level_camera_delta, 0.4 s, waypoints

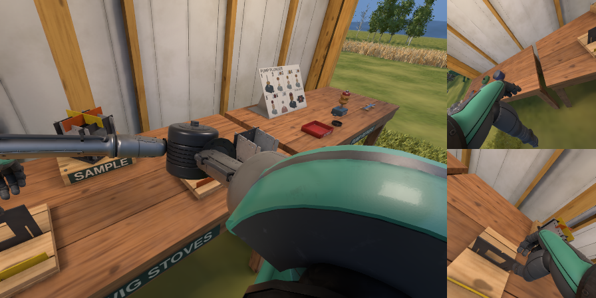R -430 348 292, -4 100 5, -64 -6 76, 24, tips 15 27 125, 21 67 126, 4 66 125, -13 66 122, -28 69 109. L -505 166 -305, 0 100 0, 86 0 -51, 96, tips 15 12 123, 21 -106 124, 4 -106 125, -13 -107 122, -28 -104 102. Base. Head -59 30. Camera 507, 4 54 84, 100 -7 0

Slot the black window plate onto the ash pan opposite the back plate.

R469501474500500500499i500500500m499499500r500500500l500500500 L500500500500501500500 B500500500
